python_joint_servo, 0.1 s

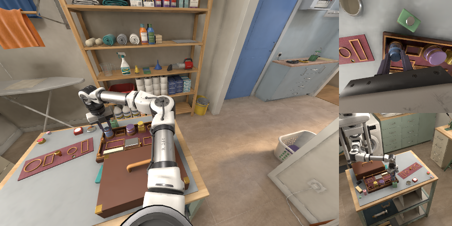R joints 20 101 -93 81 -78 89 40, 788 212 91, 0 0 -100, 36 -93 0, 28. Torso joints 616. Base. Camera 253 -22 569, 76 -20 -62, -26 -97 0
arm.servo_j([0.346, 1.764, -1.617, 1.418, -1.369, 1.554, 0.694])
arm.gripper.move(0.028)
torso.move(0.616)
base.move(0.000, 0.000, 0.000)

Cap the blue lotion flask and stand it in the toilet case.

arm.gripper.move(0.043)
